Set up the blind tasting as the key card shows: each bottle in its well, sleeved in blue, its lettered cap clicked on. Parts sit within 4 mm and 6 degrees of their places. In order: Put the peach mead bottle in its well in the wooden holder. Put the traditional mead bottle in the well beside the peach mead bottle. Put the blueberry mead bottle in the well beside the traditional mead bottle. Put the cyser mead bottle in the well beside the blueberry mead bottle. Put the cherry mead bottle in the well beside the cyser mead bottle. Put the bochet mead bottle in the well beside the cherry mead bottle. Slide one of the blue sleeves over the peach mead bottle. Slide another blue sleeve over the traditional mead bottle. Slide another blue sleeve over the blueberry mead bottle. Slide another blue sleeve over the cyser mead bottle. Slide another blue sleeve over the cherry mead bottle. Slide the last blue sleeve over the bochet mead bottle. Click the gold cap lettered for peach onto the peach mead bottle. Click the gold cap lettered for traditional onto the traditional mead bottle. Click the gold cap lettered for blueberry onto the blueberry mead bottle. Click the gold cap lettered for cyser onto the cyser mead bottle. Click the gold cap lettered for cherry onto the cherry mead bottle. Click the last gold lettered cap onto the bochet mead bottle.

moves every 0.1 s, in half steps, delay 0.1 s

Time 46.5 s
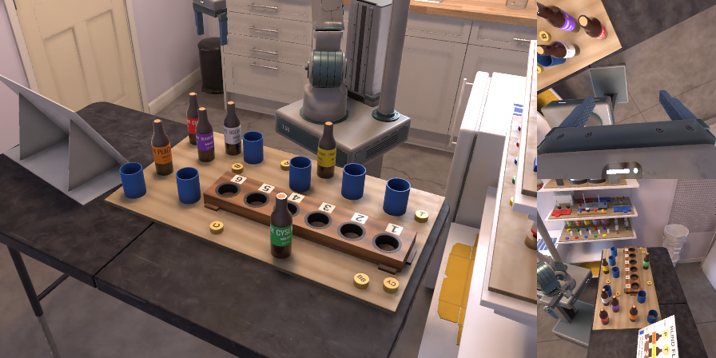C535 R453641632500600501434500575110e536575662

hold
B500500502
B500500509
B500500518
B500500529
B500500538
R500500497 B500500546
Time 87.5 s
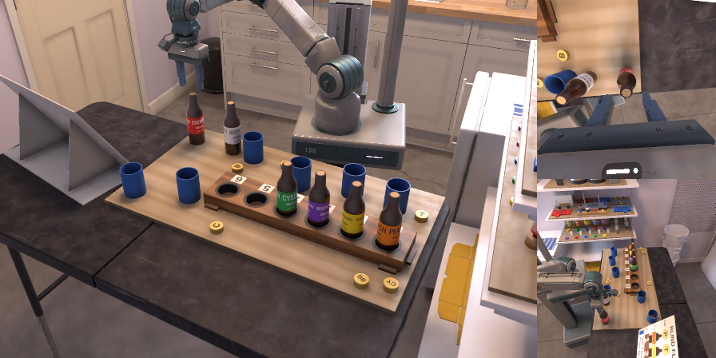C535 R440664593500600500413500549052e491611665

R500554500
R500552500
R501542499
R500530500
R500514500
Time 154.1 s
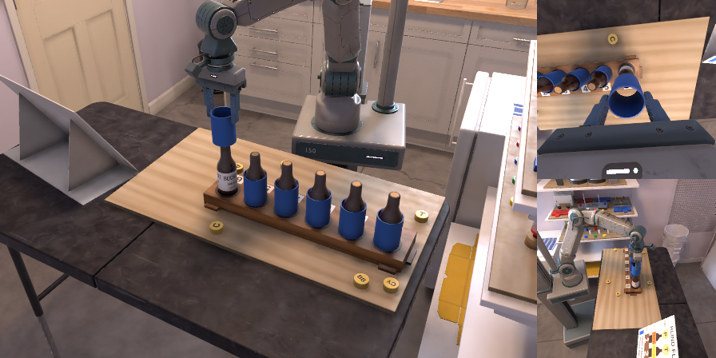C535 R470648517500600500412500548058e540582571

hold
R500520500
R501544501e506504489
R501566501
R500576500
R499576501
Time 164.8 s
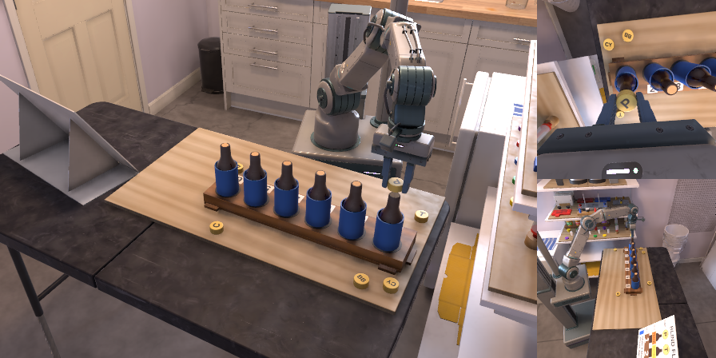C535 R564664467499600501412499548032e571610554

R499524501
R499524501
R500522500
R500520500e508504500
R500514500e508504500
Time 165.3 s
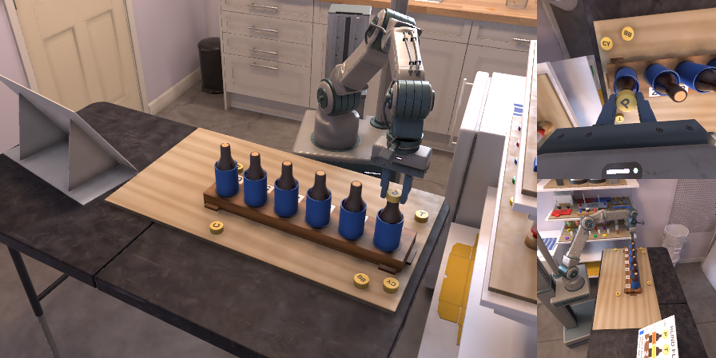C535 R564669467499600500412499548032e572610554

R500516500
R499518499
R500516500
R499504501
R499494501
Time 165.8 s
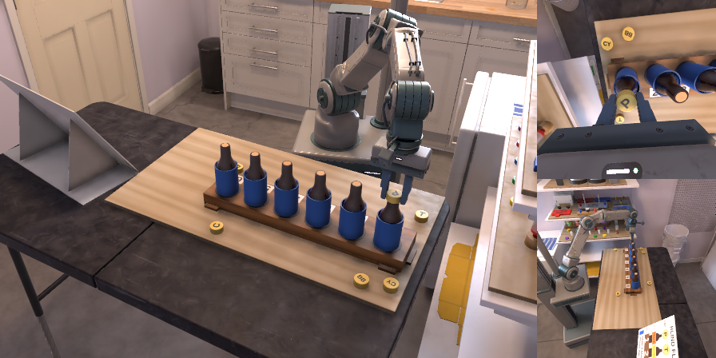C535 R564669467499600500412500548032e572610554

R499492501
hold
R499492501
hold
hold
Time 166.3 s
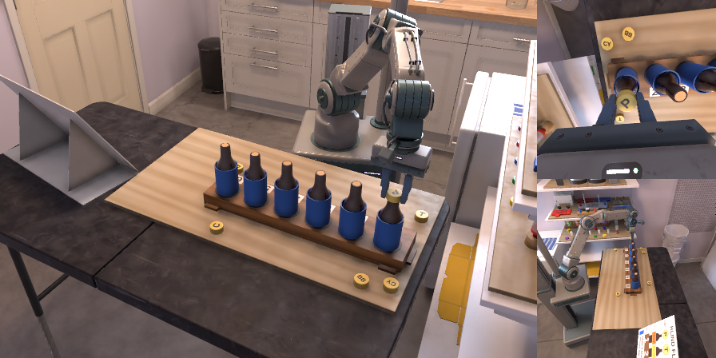C535 R564669466499600500412499548032e572610554

R499500501500500500523
R499504501
hold
R501498501
R504480501
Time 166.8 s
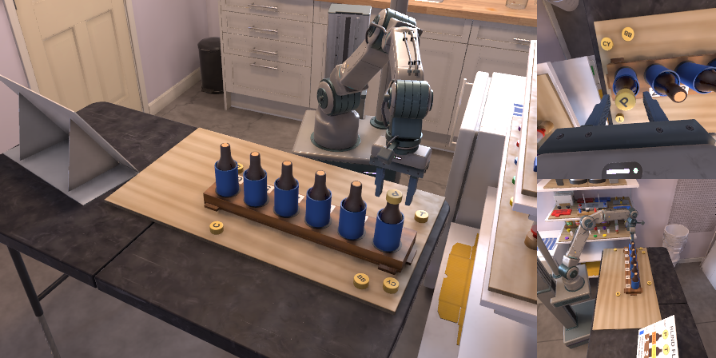C535 R564669467499600500412500548055e572610554

R506462506
R518458521
R535468538
R552488558
R562512571
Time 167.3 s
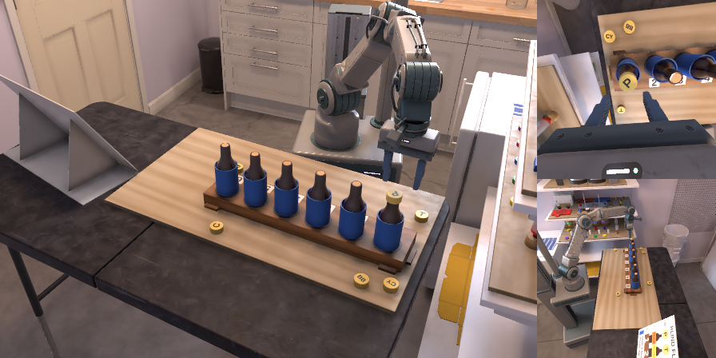C535 R571661474499600500412499548055e574605562

R566534575
R566544572
R561556567501500499500
R555566561e517484542
R547580552
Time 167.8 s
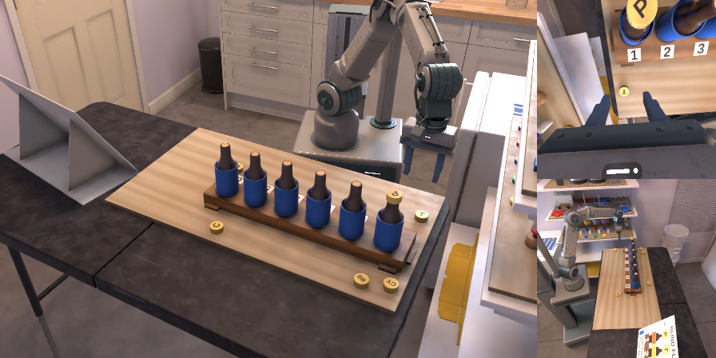C535 R587674491500600500412500548055e578597577

R538590541
R523590525
R511582514
R506564506
R501546501499500499500
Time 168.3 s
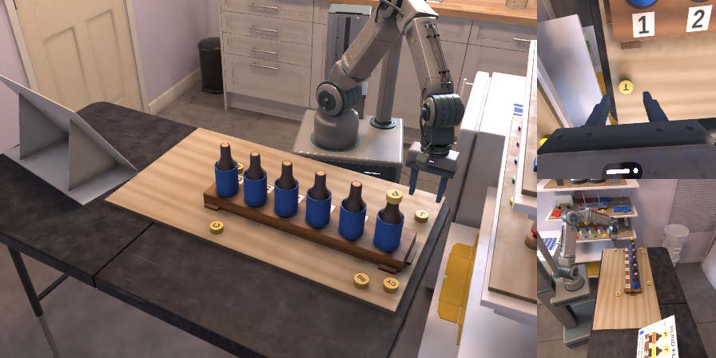C535 R593695498500600500412500548055e582599577

R499524501
hold
hold
hold
R500518497
R501536496
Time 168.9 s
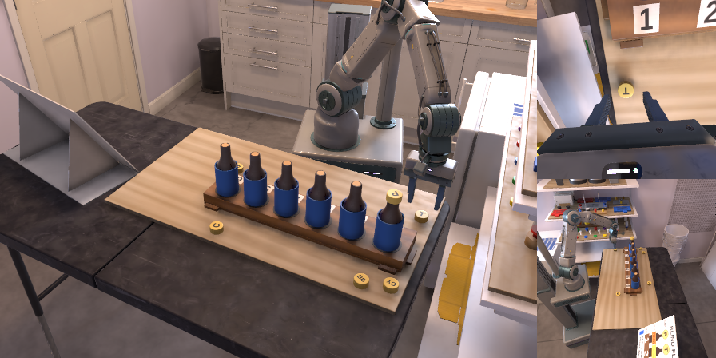C535 R592698498500600500412501548055e583600575

R501546499
R500542500
R499532501
R500524500
R500512500
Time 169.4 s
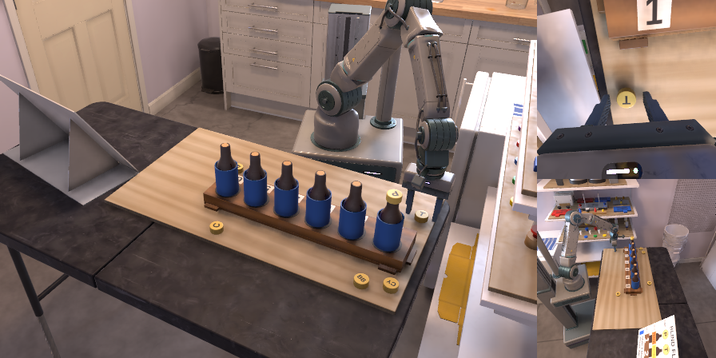C535 R593708497500600500412500548055e585603571

R500504500
hold
R500500500500500500460
R500500500500500500460
R500498500500500500460
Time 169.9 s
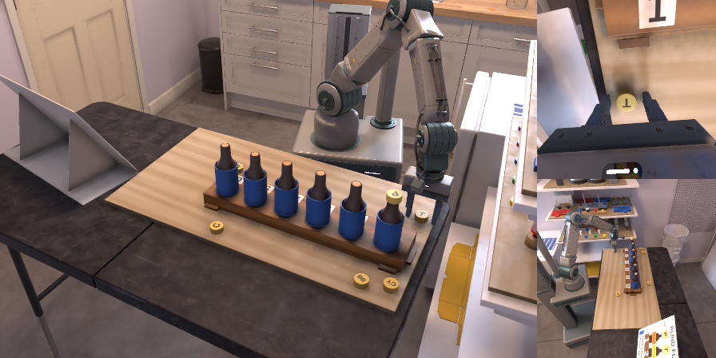C535 R593709497500600500412500548032e585603571

R500498500500500500490
R500500500500500500490
R499500501500500500490
hold
hold
hold
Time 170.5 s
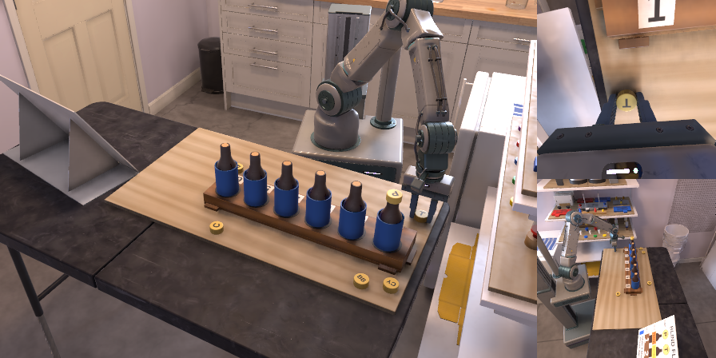C535 R593709498500600500412500548032e585603571

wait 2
R500476500
R499450499
R492420497e486480528
R482404493
R469396486
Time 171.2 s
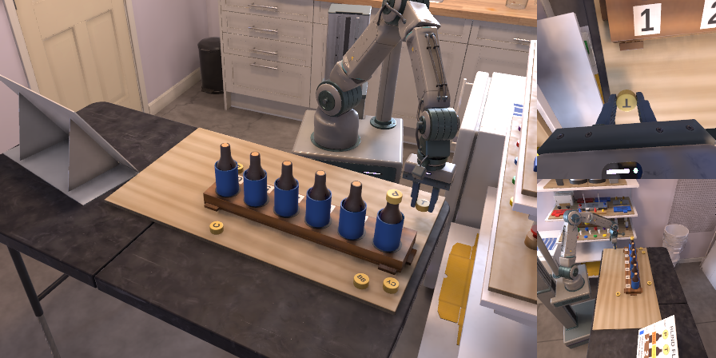C535 R591695497500600500412501548032e582599576

R452398477
R435406472
R424416466
R414428462
R408438459
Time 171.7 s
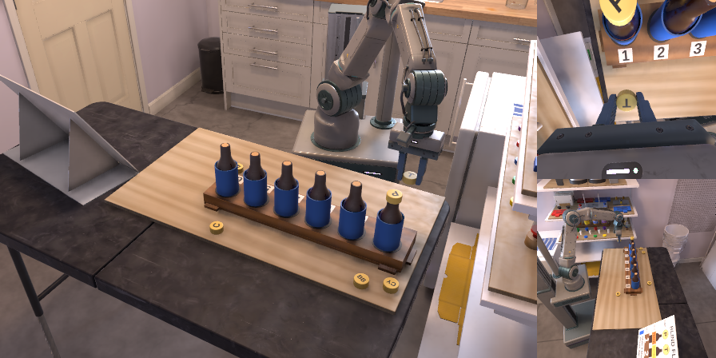C535 R574671489500600500412500548032e573596576

R405444456
R404446457
R408450459
R418454463
R438464472
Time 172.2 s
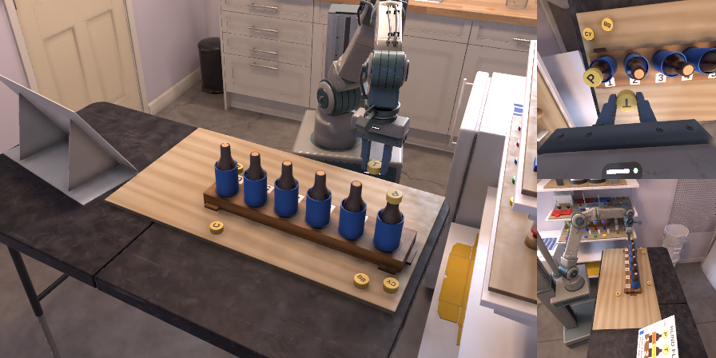C535 R551658479500600500412500548032e566600566

R456476482
R477488491
R493496496
hold
R500500500
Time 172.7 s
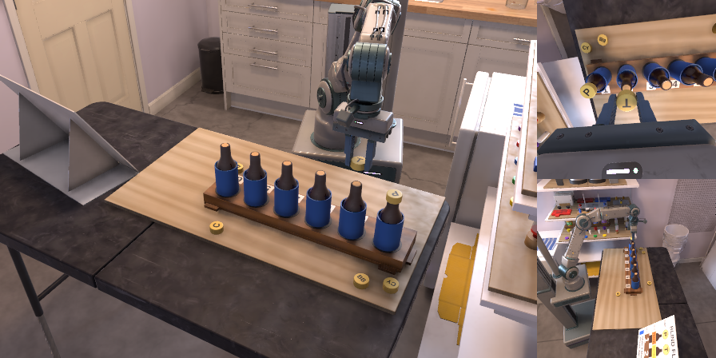C535 R545654476500600500412500548032e563602562

R499502501
R499514501e510502499
R501530501501500501500e513504499
R503542500
R500544500500500503500
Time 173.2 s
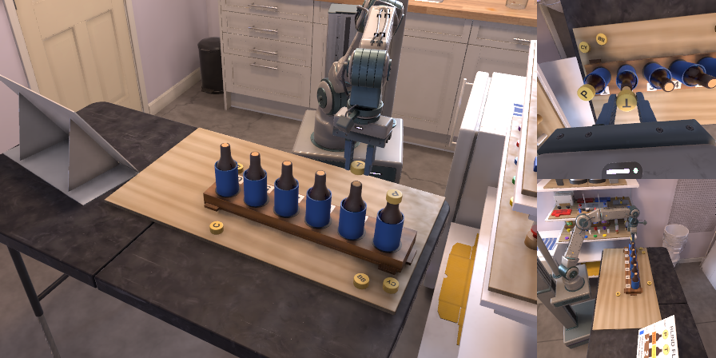C535 R546660476500600501412499548032e565603562

R499536501
R499530501
R500526500
R500524500
R501522501
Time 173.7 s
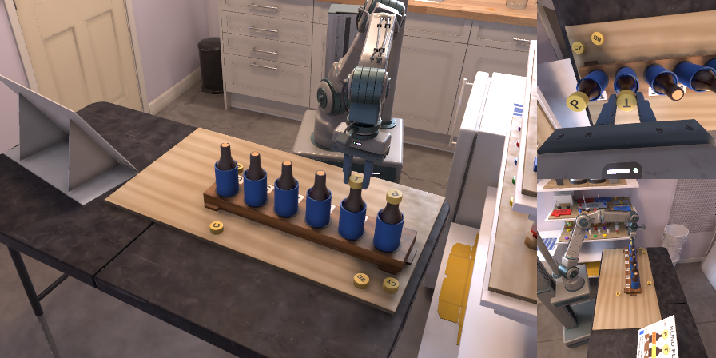C535 R545668476499600500412499548032e566603562

R500518500
R499516501
R500520500
hold
hold
R499506501
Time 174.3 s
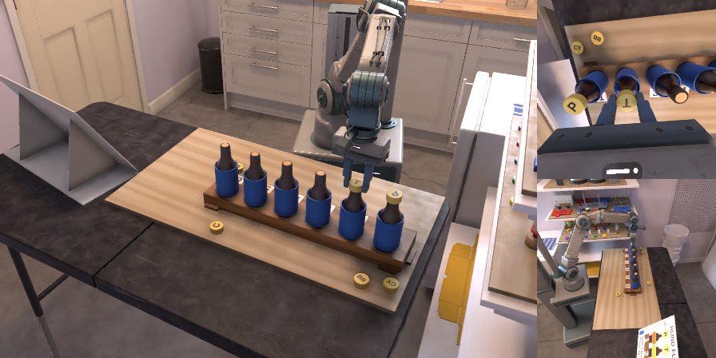C535 R545669476499600499412500548032e566603562

R499496501
R499494501
hold
hold
R500500500500500500500
hold
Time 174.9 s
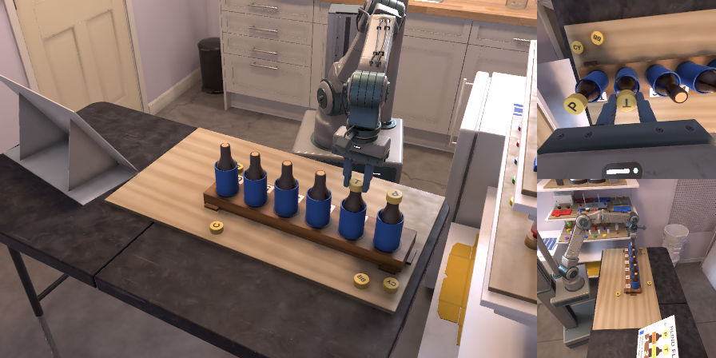C535 R545669476499600500412500548032e566603562

hold
hold
R499498501500500500523
hold
R499496501
hold
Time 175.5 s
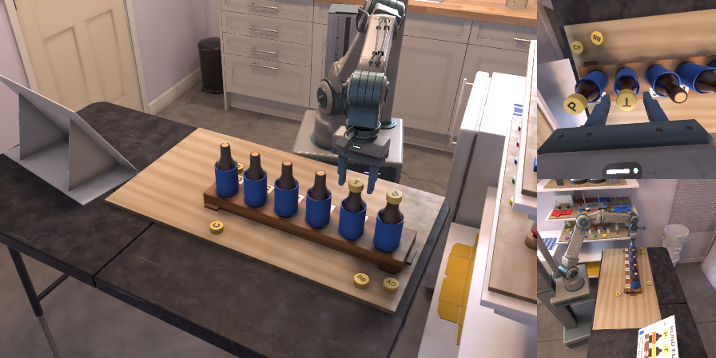C535 R545668476499600500412500548055e566603562

R500498500
hold
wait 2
R500496500
R500484500e501486499
R500468500e501468499
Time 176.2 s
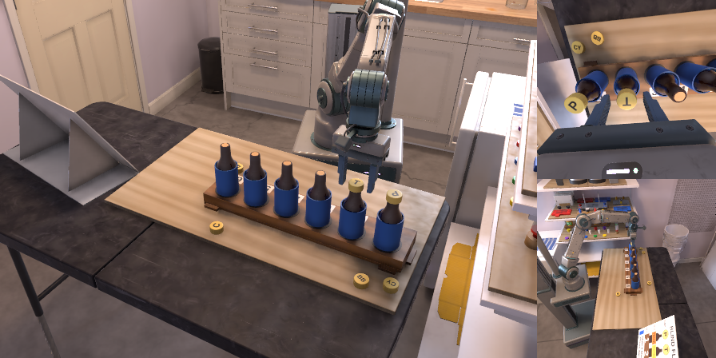C535 R545667476499600500412499548055e566602562

R500454500e500456500
R499444501e497456500
R500450500e499458499
R500454500e499458499
R500460500e500458497
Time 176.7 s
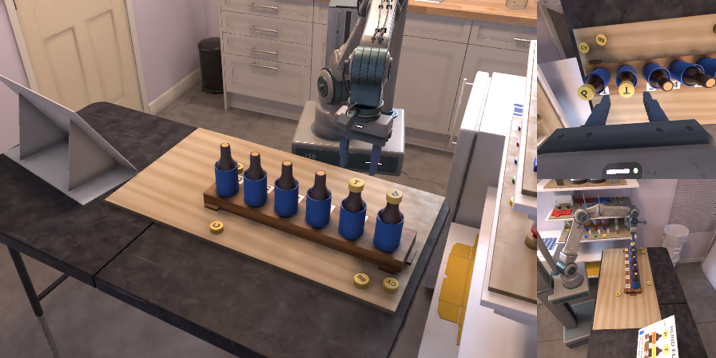C535 R545655476499600500412499548055e566591562

R500458500e500458500
R499460501e500458500
R500458500e499458499
R500458500e500458497
R500458500e501458499
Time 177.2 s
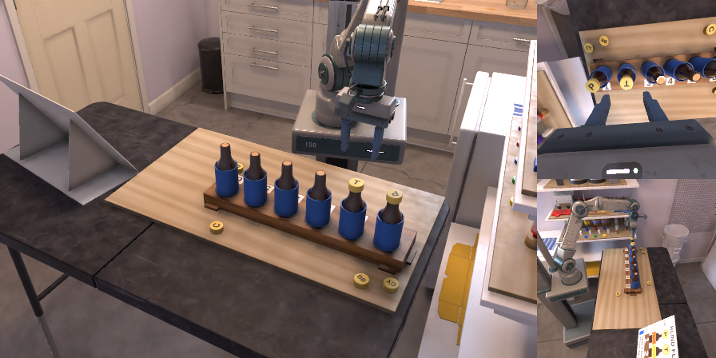C535 R545644476499600500412500548055e566580562

R500464500e501458499
R500474500e500460497
R500488500
hold
hold
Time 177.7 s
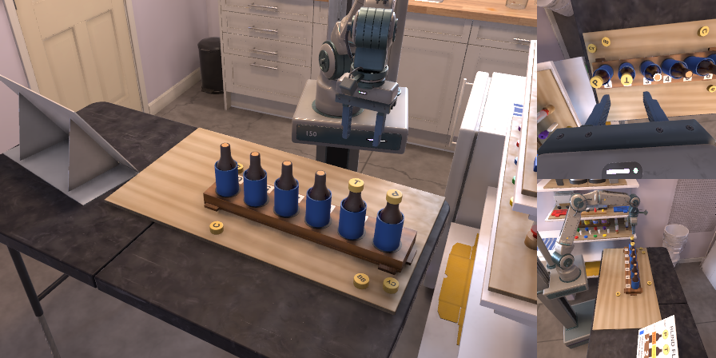C535 R545639476499600500412500548055e566573562

hold
hold
R500512489500506500500
R500530472500514500500
R501550453500520500500
R503562441500526500500
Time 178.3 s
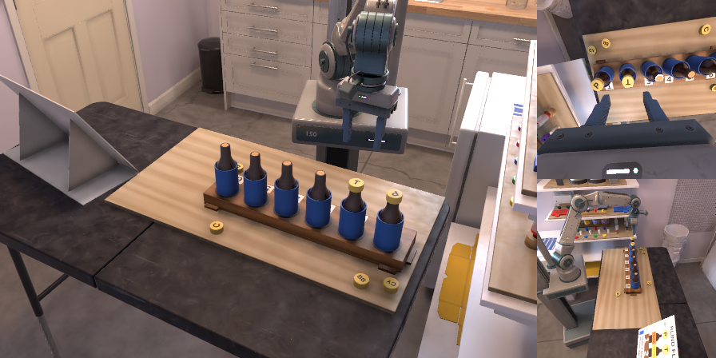C535 R546642473499600500415499553055e566577556

R503570435500530500500
R503576429500532500500
R502580431500532500500
R503584435499530499500
R502586442499526499500
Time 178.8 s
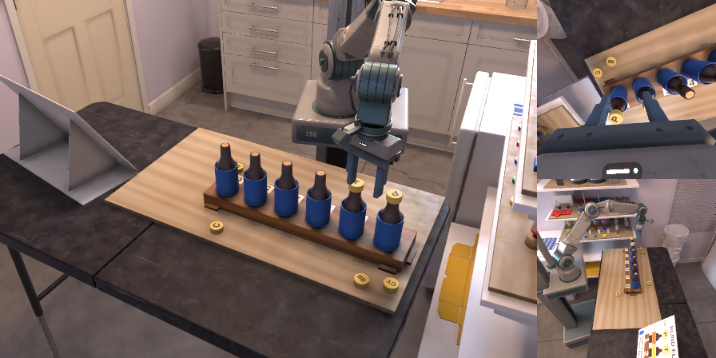C535 R546661456499600501432499574055e566595539

R502590448499524499500
R501596456499520501500
R501598465499516501500
R501590479499510499500
R499580487499506499500e504544482
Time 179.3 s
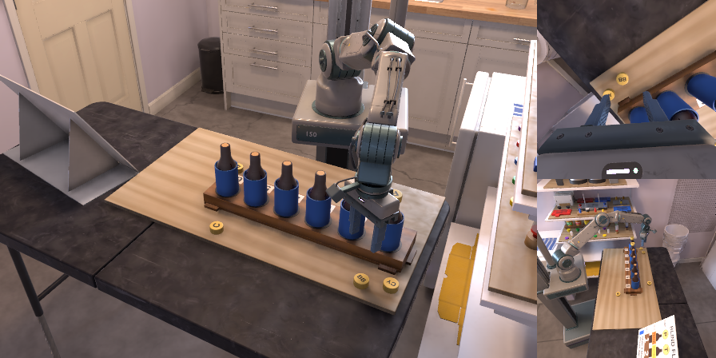C535 R547685444499600501447499585055e564613528

R500562494
R501544499
R500522500
hold
R500500500
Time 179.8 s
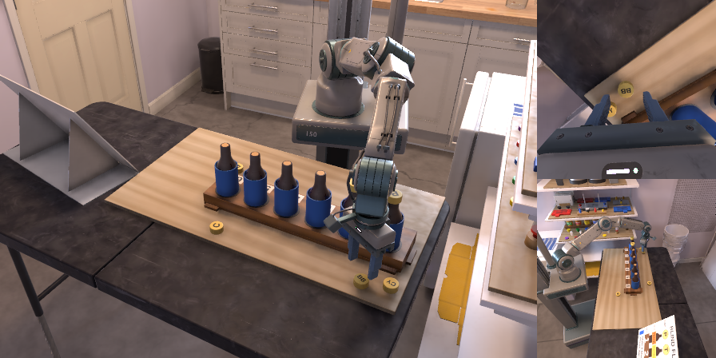C535 R547697443500600501448499586055e565618526

hold
R500502500
R501518499
R503536500
R503546500
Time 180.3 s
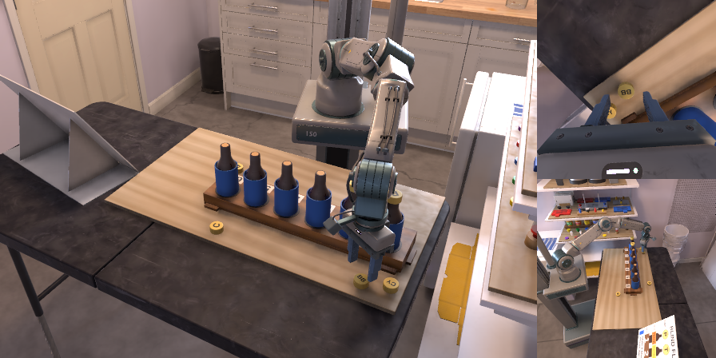C535 R547701443500600500448500585055e565620526

R501544501
R500534500
R499526501
hold
hold
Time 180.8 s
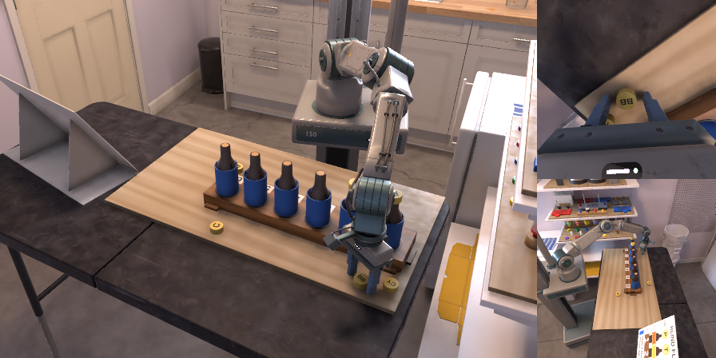C535 R547709443500600501448499585055e565623525

hold
R500500500500500500460
R500500500500500500460
R500500500500500500462
hold
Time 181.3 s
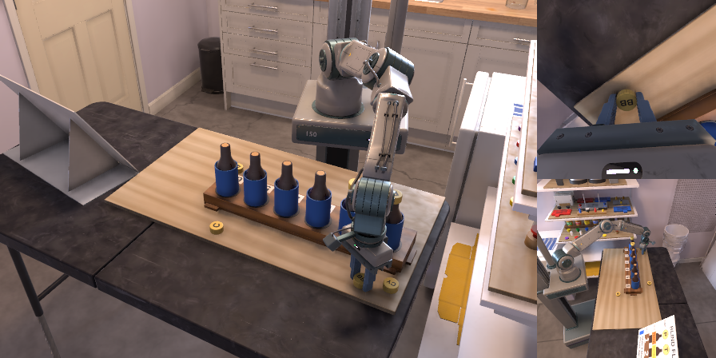C535 R547709443500600501448500585032e565623525

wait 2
R500476500
R499450501
R497418506500498500500
R496404513500496500500
R489392523500492500500
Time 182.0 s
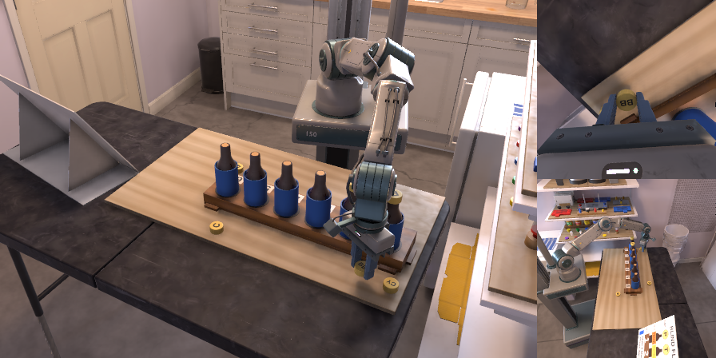C535 R547695444500600500447500585032e565615528

R483392537500488500500
R474398554500482500500e506416545
R470408566501478499500
R463422579503474500500
R459432586501470501500
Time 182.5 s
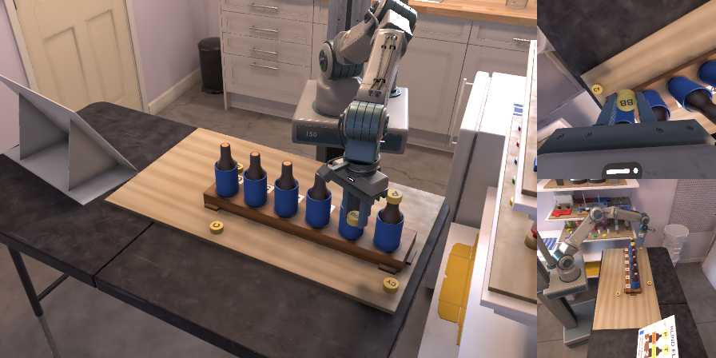C535 R540670458500600500434500575032e565593540

R455442593501468501500
R455448596501468501500
R456454592503468500500
R462458583500470500500
R470468564500478500500
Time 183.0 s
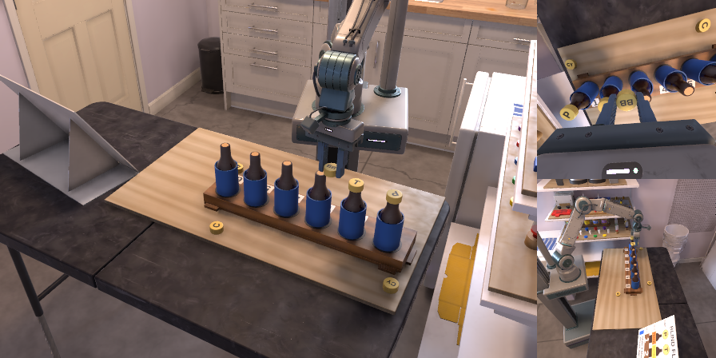C535 R529657481500600500416500554032e561574559

R479478544501486501500
R490490521503492500500
R496498507
hold
hold
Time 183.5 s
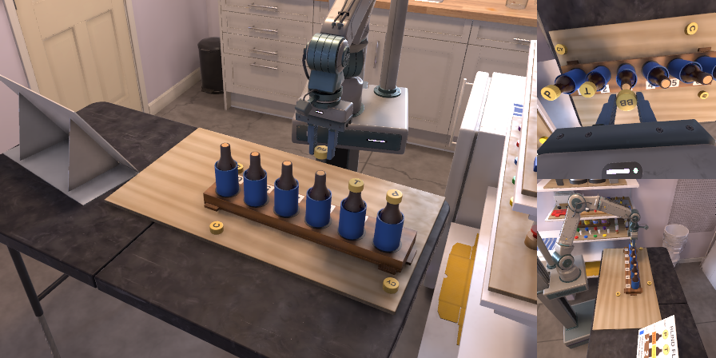C535 R526654487500600501412500548032e559570564

R501514499
R501530499501500501500
R501544499
R500546500
R499540501
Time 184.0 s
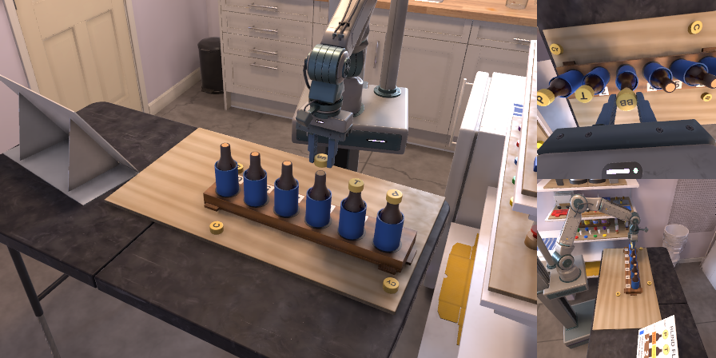C535 R527662487500600501412499548032e560572562

R499532501
R500526500
R500524500499500501500e508506492
R500520500
R500518500
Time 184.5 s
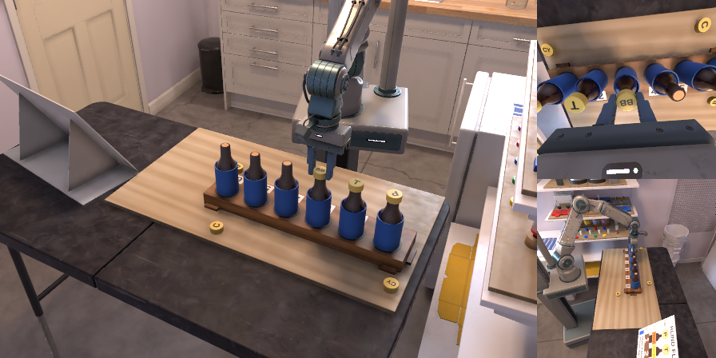C535 R527669487499600501412499548032e561574559

R499516501
R499520501
hold
R500516500
R500506500
R499496501
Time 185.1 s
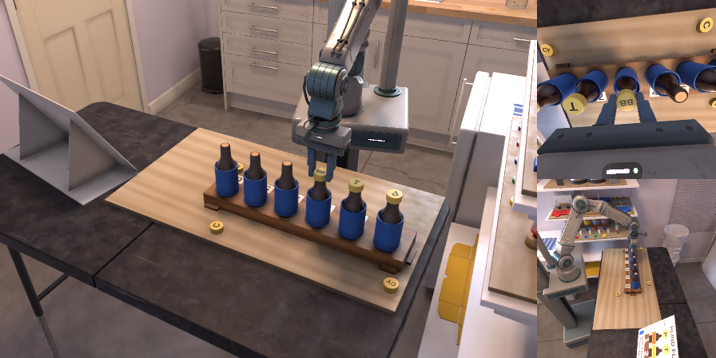C535 R527669487499600500412500548032e561574559

R499494501
hold
hold
R500498500501500501523
R500502500
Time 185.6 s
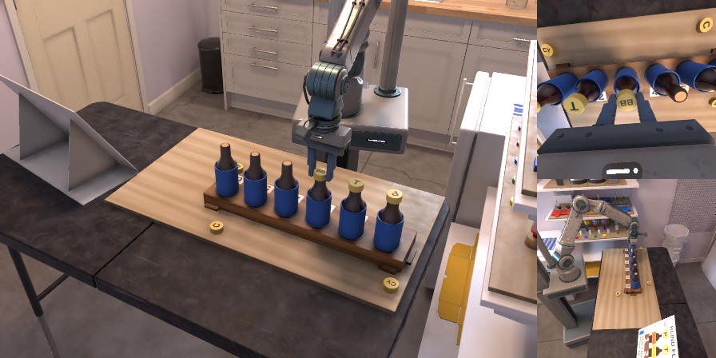C535 R527669487499600500412499548034e561574559

hold
R500498500
R501478499
R504458496
R517448480
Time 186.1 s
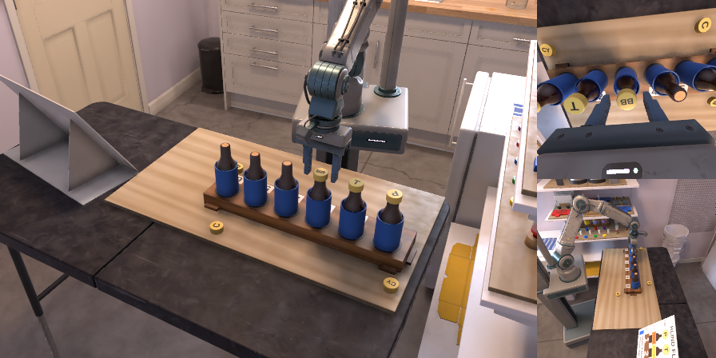C535 R527666487499600501412499548055e561573560

R530454462
R547478439500500497500
R557506424
R561528417500500500500
R564542417
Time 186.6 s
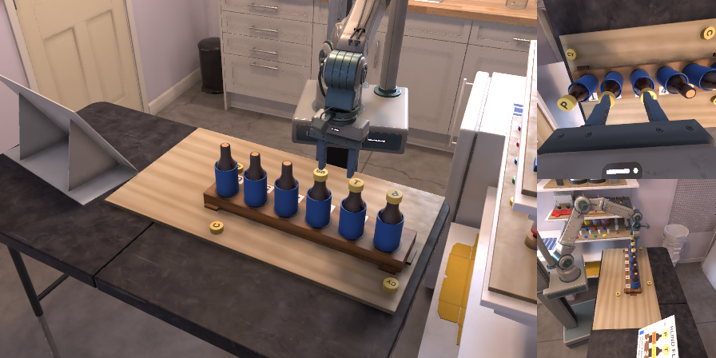C535 R537660473500600501412499548055e564580552

R562550418
R560554421499500499500
R557558424e517580441
R557564427e516588442
R554572429
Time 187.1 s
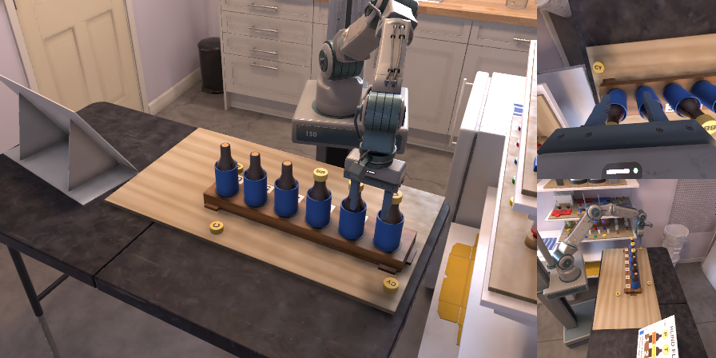C535 R552674453499600501412499548055e568600536

R547578436
R535580451
R524578465
R513564482
R504548493
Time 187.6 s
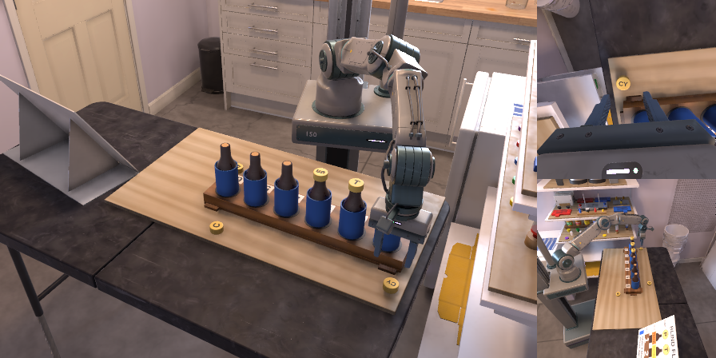C535 R563693440500600501412499548055e568621526

R499524499
hold
hold
hold
R500518500
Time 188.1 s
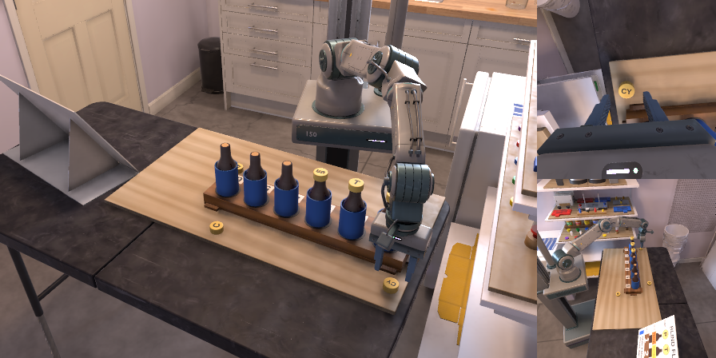C535 R563698440500600501412499548055e568622526

R499536501
R499548501
R499542501
R499534501
R500524500
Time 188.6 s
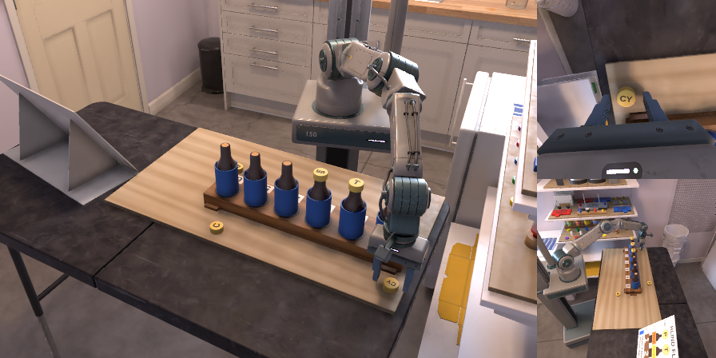C535 R562708440500600501412499548055e568626524

hold
R500502500
hold
R500500500500500500460
R500500500500500500460
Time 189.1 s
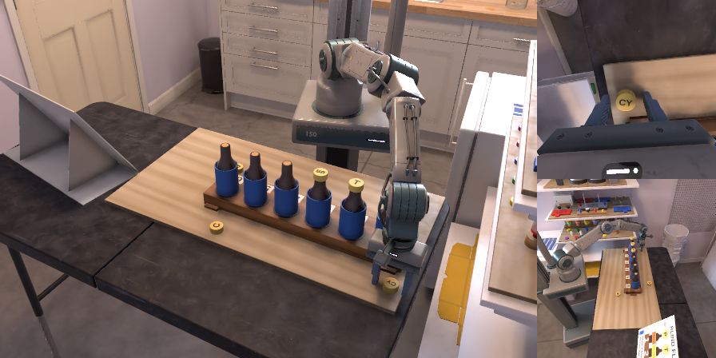C535 R562709440500600501412499548038e568627524

R500500500500500500462
hold
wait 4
R500478500
R499454501
R496426504
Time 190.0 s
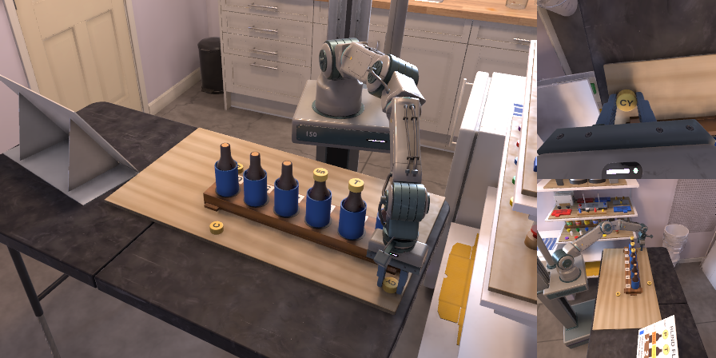C535 R563706440500600501412500548032e568624525

R490414513
R479402521
R469402534e501422533
R457408545500500500500e500418540
R450418552e497418545
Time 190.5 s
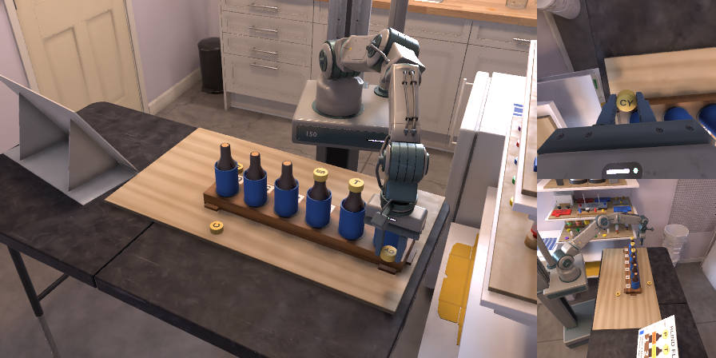C535 R557684445500600500412500548032e568607532

R442430561
R436436566
R432446571
R431452572
R429458573
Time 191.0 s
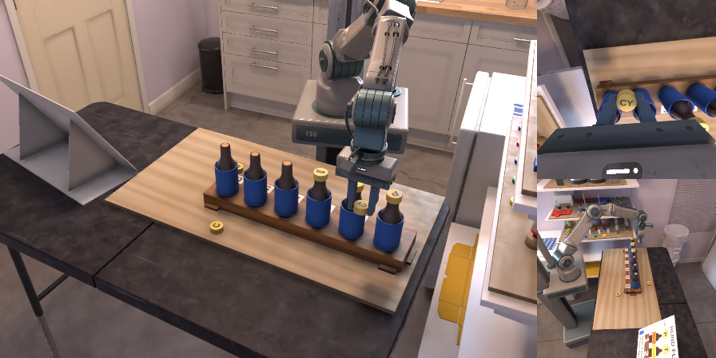C535 R542667461500600500412500548032e564587545

R428460575
R429462576
R426464576
R426468576
R426470576
